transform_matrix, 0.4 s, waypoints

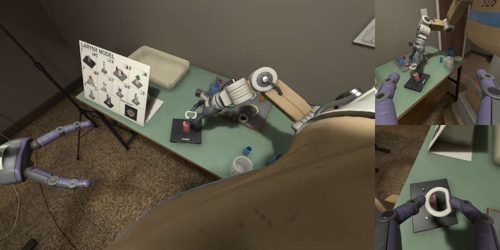R 396 -259 137, 48 42 -77, 67 -75 1, 38, tips 0 -28 146, 0 27 146. L 314 90 342, -24 -93 -28, -96 26 -4, 126, tips 0 75 146, 0 -74 147. Base. Camera 75 -37 667, 46 -28 -84, -53 -85 0
right matrix: 0.571 0.665 0.481 0.396 0.514 -0.747 0.422 -0.259 0.640 0.006 -0.768 0.137; gripper: 0.038; thumb: 0.000 -0.028 0.146; index: 0.000 0.027 0.146
left matrix: -0.112 -0.964 -0.240 0.314 -0.257 0.261 -0.931 0.090 0.960 -0.042 -0.277 0.342; gripper: 0.126; thumb: 0.000 0.075 0.146; index: 0.000 -0.074 0.147
base: 0.000 0.000 0.000

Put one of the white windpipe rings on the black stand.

right matrix: 0.543 0.711 0.447 0.390 0.544 -0.704 0.457 -0.237 0.640 -0.005 -0.769 0.109; gripper: 0.024; thumb: 0.000 -0.015 0.142; index: 0.000 0.007 0.141
left matrix: -0.112 -0.964 -0.239 0.315 -0.257 0.261 -0.931 0.091 0.960 -0.043 -0.277 0.342
